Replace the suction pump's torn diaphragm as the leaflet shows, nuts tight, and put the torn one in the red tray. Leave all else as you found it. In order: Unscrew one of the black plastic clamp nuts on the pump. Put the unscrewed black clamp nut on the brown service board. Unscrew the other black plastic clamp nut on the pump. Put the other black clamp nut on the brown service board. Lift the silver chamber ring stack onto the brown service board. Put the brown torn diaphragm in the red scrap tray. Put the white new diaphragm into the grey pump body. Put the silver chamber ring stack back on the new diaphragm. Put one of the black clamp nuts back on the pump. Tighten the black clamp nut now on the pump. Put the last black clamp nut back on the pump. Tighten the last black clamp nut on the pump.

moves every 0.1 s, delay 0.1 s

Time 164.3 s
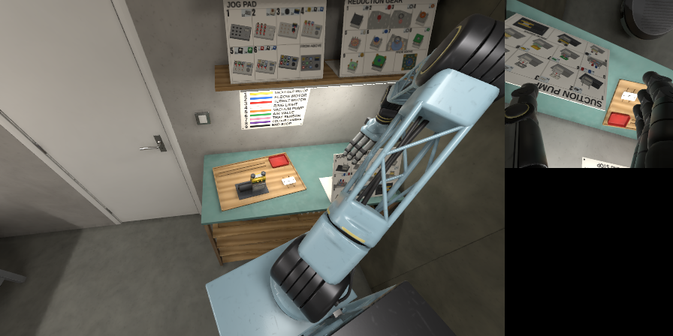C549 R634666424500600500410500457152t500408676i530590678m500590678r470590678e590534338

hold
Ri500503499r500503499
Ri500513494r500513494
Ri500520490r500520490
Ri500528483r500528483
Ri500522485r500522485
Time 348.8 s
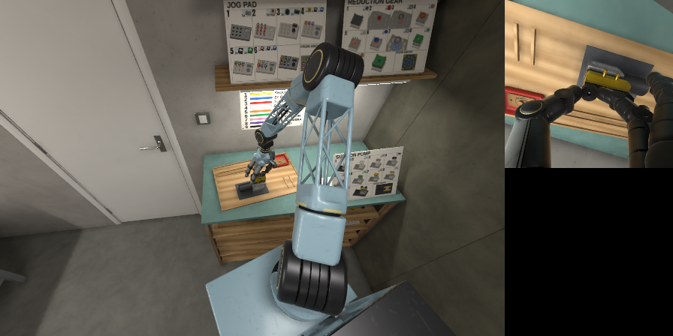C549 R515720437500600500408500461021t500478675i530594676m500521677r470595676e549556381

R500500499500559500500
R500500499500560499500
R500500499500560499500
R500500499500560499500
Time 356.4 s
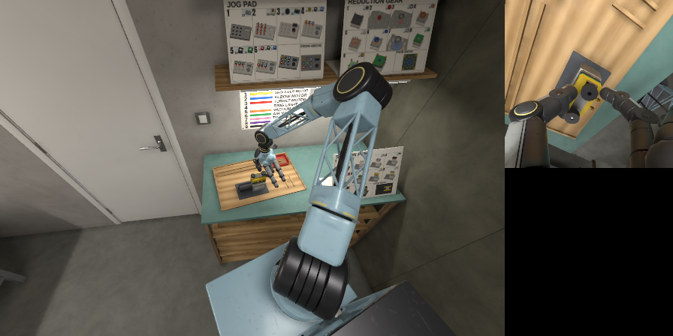C549 R514720437500600500569500427035t500470676i530624657m500528678r470625657e575569381

R500499499500501500500t500505500m500494500
Rt500505500m500494500e503501500
R500500500500502500500t500505500m500494500
R501501500500502500500t500505500m500494500
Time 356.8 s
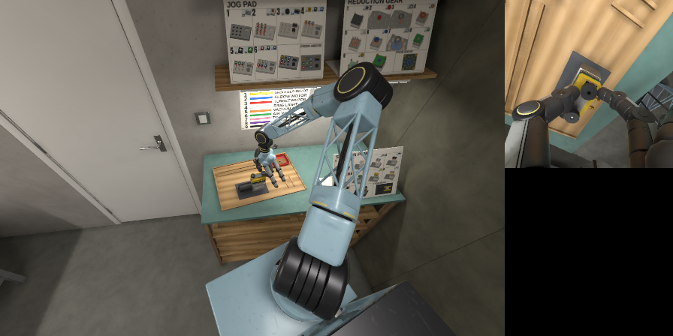C549 R514720437500600500568500426026t500474676i530624657m500523679r470625657e575569381

R500500500500503500500t500505500m500499499
R500500500500505500500t500502499i500499501m500494498r500499501
R500500500500510500500t500506497i500495504m500488495r500495504
R500500500500524500500t500510496i500493506m500482493r500493506
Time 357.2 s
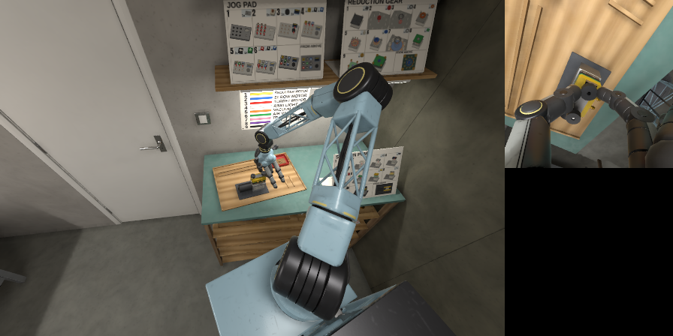C549 R514720437500600500563500423023t500476676i530624657m500522678r470625657e575569381

R500500500500538500500i500492506r500493506
R500499500500546500500i500492506m500483494r500492506
R500499500500548500500i500492506r500492506
R500499500500549500500i500492505r500492506
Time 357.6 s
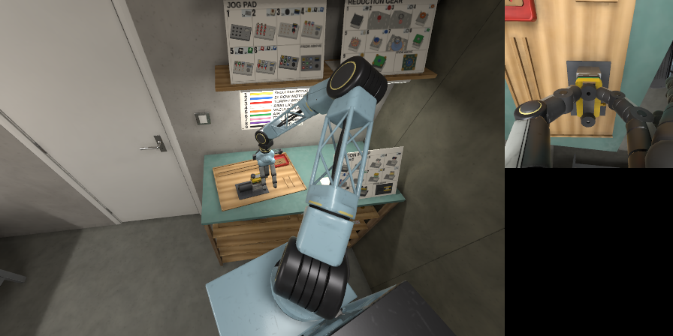C549 R514720437500600500516500401021t500476676i530615664m500520678r470615665e569565381

R500499500500550500500i500492505r500492505e477488499
R500500500500551500500i500492505r500492505
R500500500500552500500i500492505r500493504
R500499500500553499500i500492504r500493504
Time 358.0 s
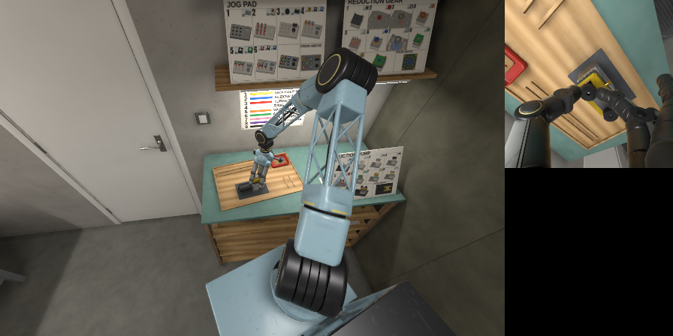C549 R514720437499600501448500415021t500476676i530605671m500520678r470606671e559559381

R500500500499555499500i500491504r500494503
R500500500500556500500
R500500500500557500500i500496502r500496502
R500499500500558500500r500496502
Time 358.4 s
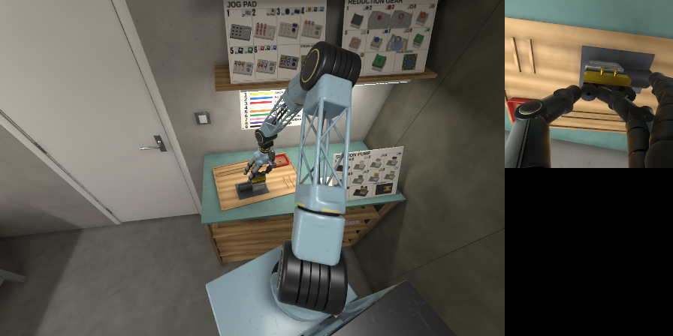C549 R514720437500600500406500467021t500476676i530596675m500520678r470600674e547555381

R500500500500558499500
R500500499500559499500
R500499499500559500500
R500500500500559500500
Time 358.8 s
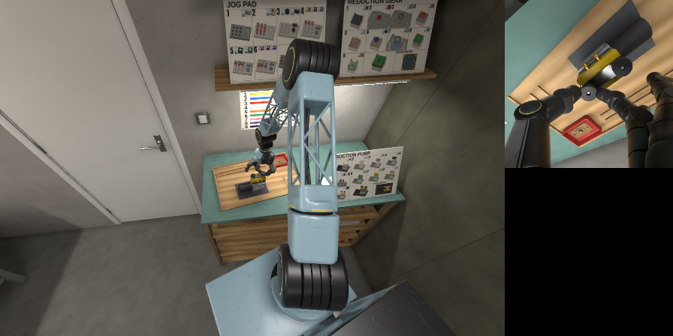C549 R514720437500600501417500555021t500476676i530595676m500520678r470596676e534552380

R500500499500559500500
R500500499500559500500
R500500499500559500500
R500500499499559500500
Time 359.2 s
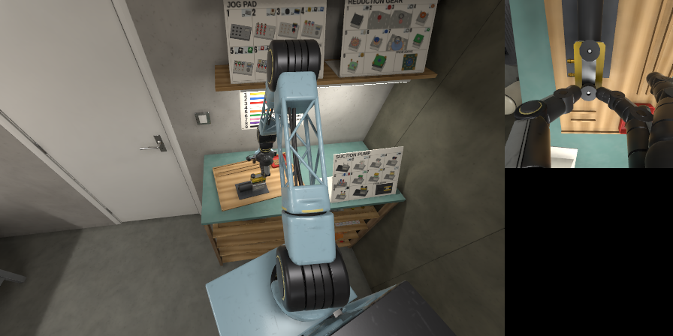C549 R515720437500600501485499599021t500476676i530595676m500520678r470596676e522551379

R500500499499559500500
R500500499500559499500
R500500499500559499500
R499500499500559499500
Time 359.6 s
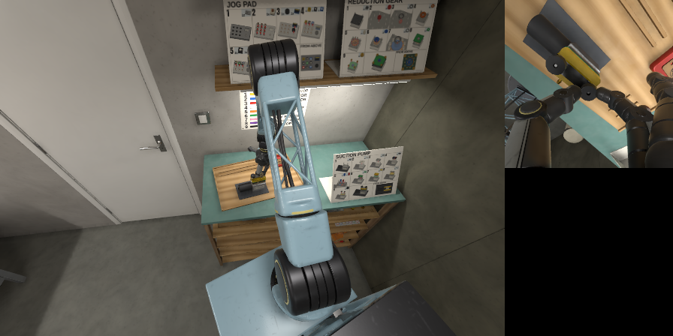C549 R514720437500600500555500584021t500476676i530595676m500520678r470596676e510552378

R500500500500559500500
R500500499500559500500e472506496
R500500500500558500500
R500500500500557499500
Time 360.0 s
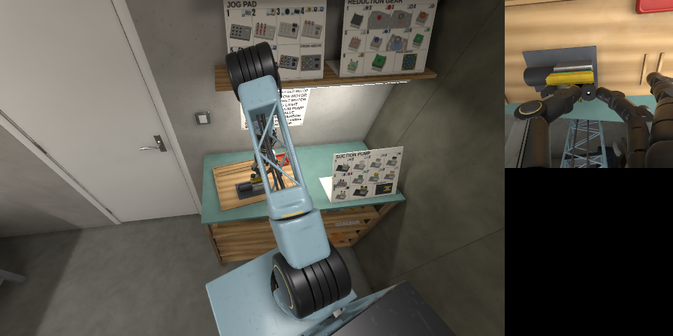C549 R515720437500600500600500505021t500476676i530595676m500520678r470596676e498554376

R499500500500556499500
R499500500500555499500
R500500500500554500500
R500500500500553500500
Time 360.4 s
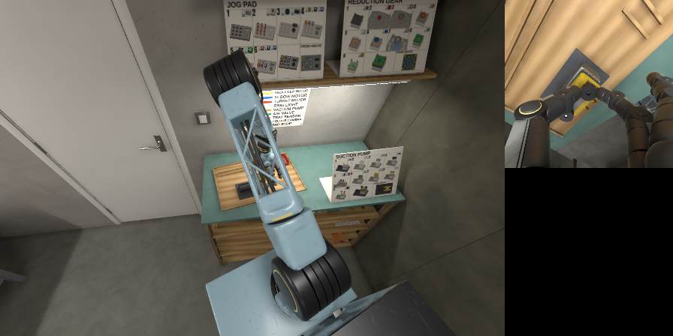C549 R514720437500600500574500433021t500477676i530595676m500520678r470596676e486558375

R500500500500552500500
R500500500500550499500
R500500500500549499500
R500500500500539500500
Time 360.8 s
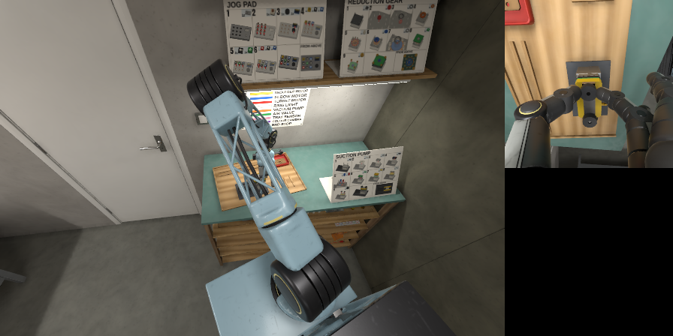C549 R514720437500600500511500401021t500476676i530595676m500520678r470596676e475564373

R500500500500521500500
hold
hold
hold
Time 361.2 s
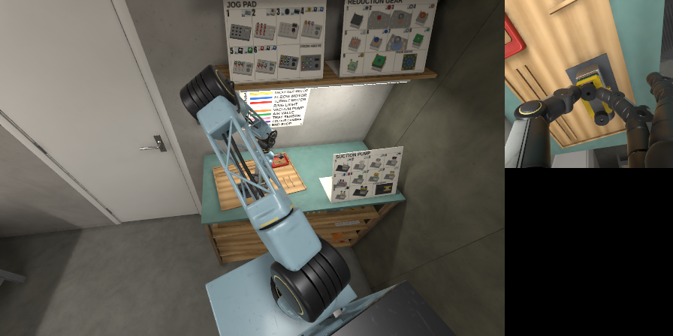C549 R514720437500600500484500401021t500476676i530595676m500520678r470596676e470567372

R500499500t500505498m500492497
R500498500500499500500t500501500m500499500
R500499500500497500500t500499500m500501500
R500499500500493500500
R500499500500478500500t500499500m500500499
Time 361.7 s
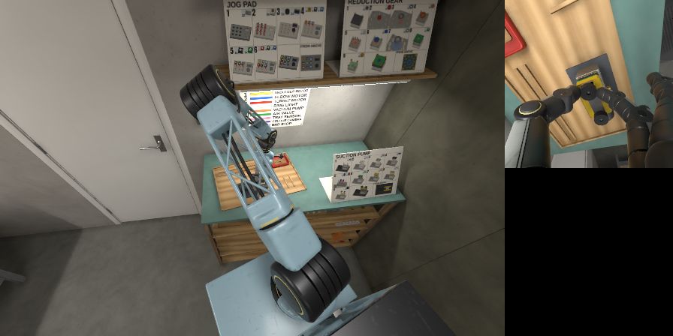C549 R514720437500600500486500401023t500475676i530595676m500522679r470596676e471566372

R500499500500461500500t500499500m500501500
R501500500500451500500t500495500i500502499m500505500r500502499
R501500500500449500500t500493500i500514493m500506500r500515492
R500500500500448501500i500520489r500517490
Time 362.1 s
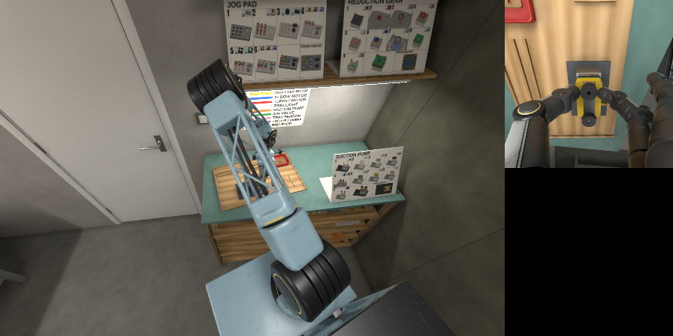C549 R514720437500600500531500405028t500473676i530595676m500524679r470596676e476562373

R500500499500447501500t500498500m500502500r500516490
R501499500500446501500t500501500i500515489r500513490
R500500500500445500500i500511491r500512490
R499499500500443500500i500509493r500509493
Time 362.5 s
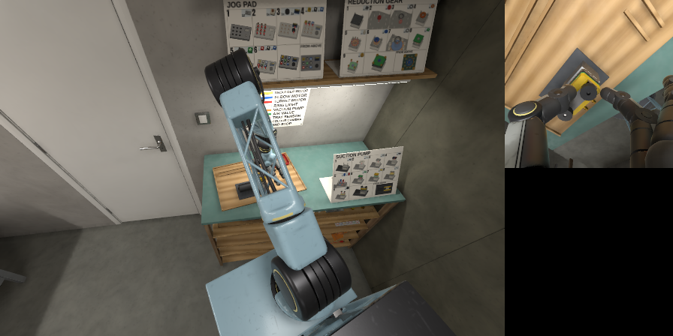C549 R514720437500600500587500451037t500469676i530615665m500529678r470615665e488557375

R500500499500442500500i500505496r500506495
R501499500500441501500
R500500500500441501500
R500500500500441500500r500503497
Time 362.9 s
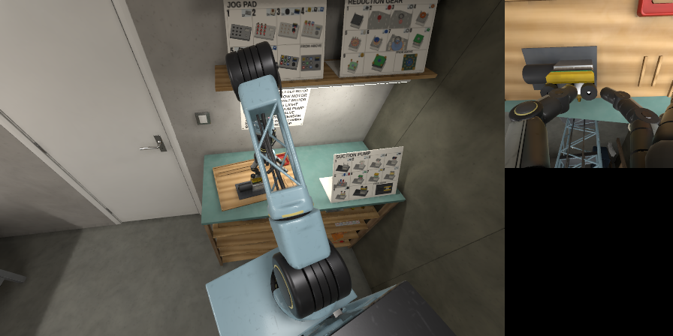C549 R514720437500600500595500530036t500470676i530624657m500528678r470623658e500553376

R499500499500441500500
R500499500500441500500
R501499500499441501500
R501500500499440500500
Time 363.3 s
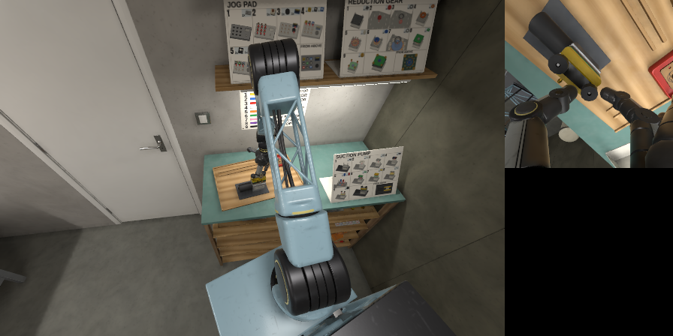C549 R514720437500600501541499591036t500470676i530624657m500528678r470623659e512551378

R500500500500440500500
R499500499500441501500
R500500500499441501500
R501500500499441500500
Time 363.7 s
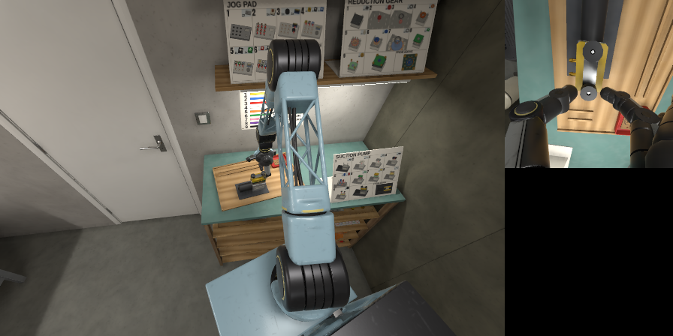C549 R514720437500600501459499591036t500470676i530624657m500528678r470623659e524551379

R501500500500441500500
R500500500500441501500
R501500500500441501500
R501500500500441500500
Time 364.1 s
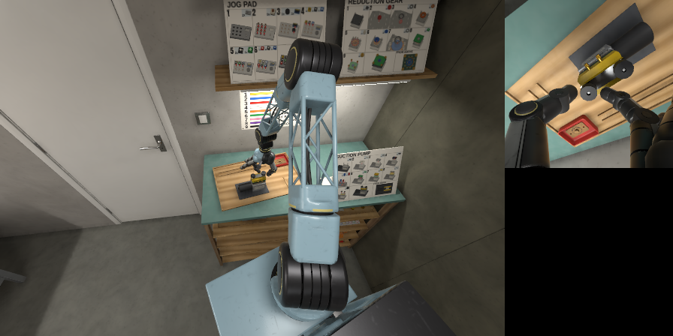C549 R514720437500600500405500531036t500470676i530624657m500528678r470623659e537552380

R499501500500442500500
R499500499500443500500
R500500500500444501500
R501500500500445501500
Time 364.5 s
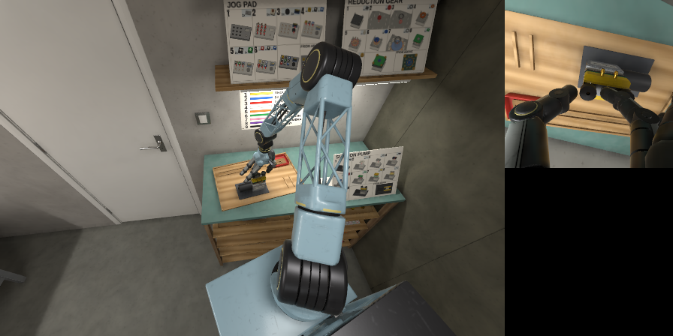C549 R514720437500600500413500451036t500470676i530624657m500528678r470623659e549556381

R500501500500447500500
R500500500500448500500
R499500500500448500500
R500500501500449501500
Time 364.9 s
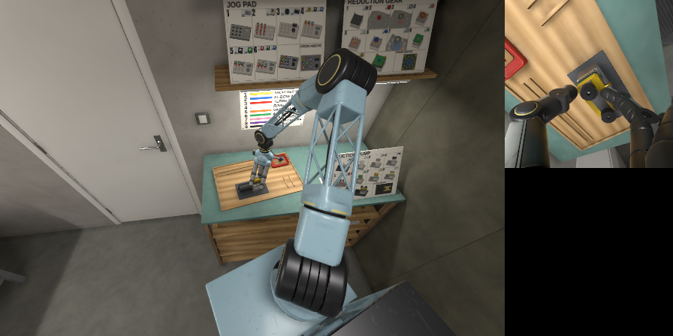C549 R514720437500600500462500407036t500470676i530624657m500528678r470623659e561560381

R500500500500451500500
R500500500500452500500
R499500500500452500500e524516500
R500500500500462501500
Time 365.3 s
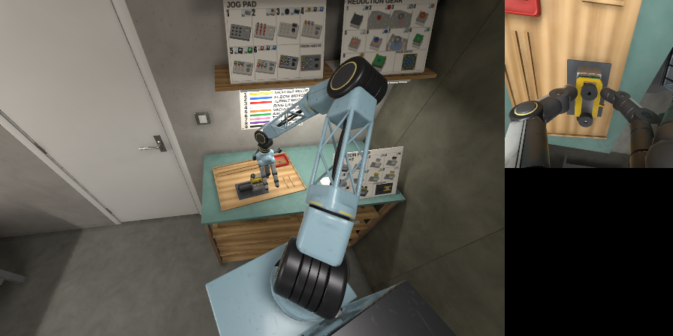C549 R514720437500600500540500408036t500470676i530624657m500528678r470623659e570566381

R501500500500480501500
R499500499500495500500
R499500499
hold
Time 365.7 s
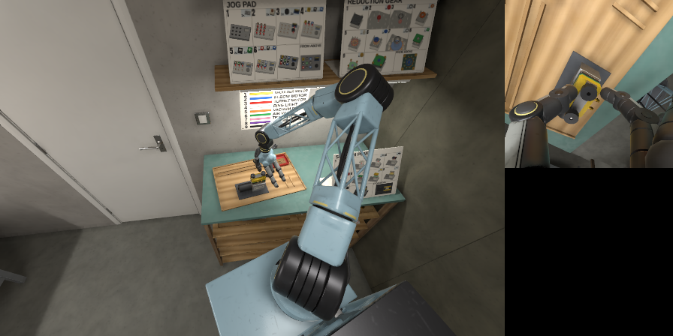C549 R514720437500600500569500428036t500470676i530624657m500528678r470623659e576570381

hold
hold
Rt500504500m500496500r500502498
R500500500500501500500t500505500m500494500
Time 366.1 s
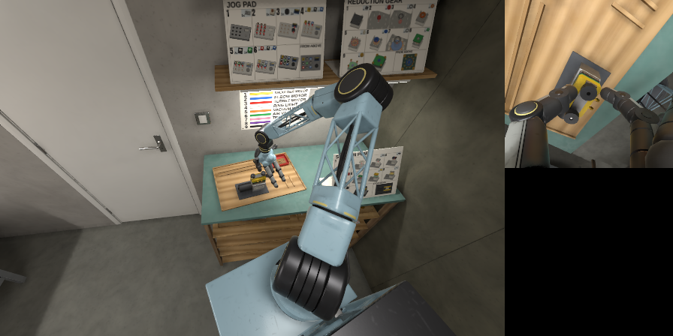C549 R514720437500600500569500427036t500470676i530624657m500528678r470623659e575570381

R500500500500502500500t500505500
Rt500505500m500494500
R499500500500502500500t500505500m500494500
R500500500500503500500t500502500m500499500
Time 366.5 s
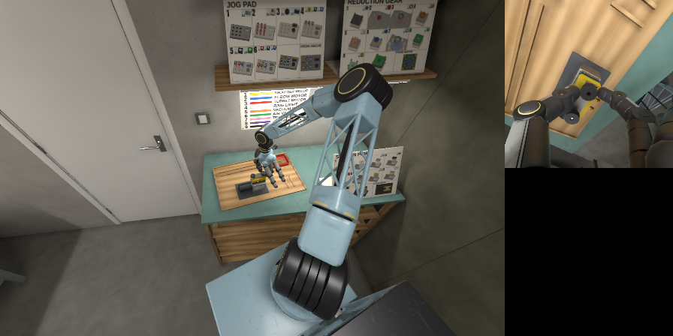C549 R514720437500600500567500426025t500475676i530624657m500523679r470622659e575569381

R500500500500505500500t500504498i500499501m500493497r500502498
R500500500500510500500t500507497i500493506m500487495r500498501
R500500500500524500500t500511496m500482493r500494505
R500500500500538500500i500492506m500484494r500493506
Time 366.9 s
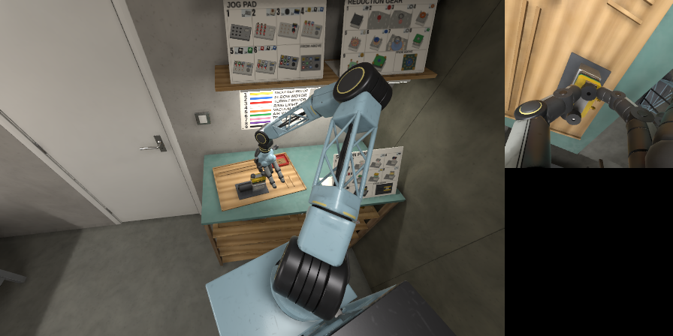C549 R515720437500600500561500421022t500476676i530623659m500521678r470620661e574569381

R499499500500546500500i500492506m500483494r500494504
R500499500500548500500i500492506r500495503
R500499500500549500500i500492505r500496503e478487500
R500499500500550500500i500492505r500493505
